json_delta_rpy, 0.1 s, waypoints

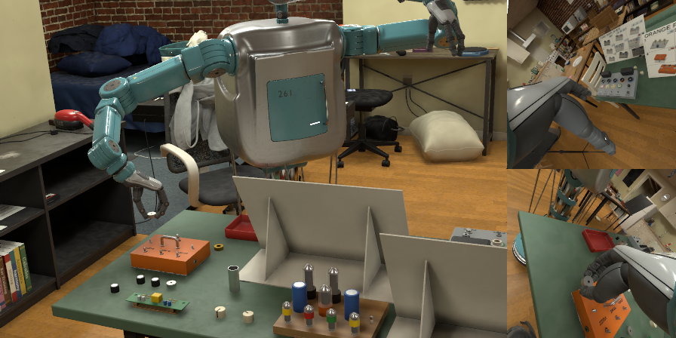R 210 -518 105, 0 0 -100, 21 98 0, 17, tips 15 31 124, 24 63 125, 6 62 125. L 415 315 493, 0 0 -100, -100 0 0, 96, tips 15 12 123, 21 -106 124, 4 -106 125. Base. Camera 1996 -953 807, -88 37 -31, 41 91 -6

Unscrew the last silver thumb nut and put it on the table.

{"right": {"position": {"x": -12.7, "y": 6.1, "z": -0.9}, "rotation": {"roll": 0.0, "pitch": 0.0, "yaw": -12.3}, "grip": 0.02, "thumb": {"thumb_x": 0.5, "thumb_y": 9.2, "thumb_z": -2.3}, "index": {"index_x": -1.0, "index_y": -5.6, "index_z": -1.7}, "middle": {"middle_x": -0.1, "middle_y": -4.0, "middle_z": -1.1}}, "left": {"position": {"x": -0.4, "y": 0.5, "z": -0.6}, "rotation": {"roll": 0.1, "pitch": 0.0, "yaw": 0.0}}, "base": {"forward": -0.3, "left": 0.0, "turn_left": 0.0}}
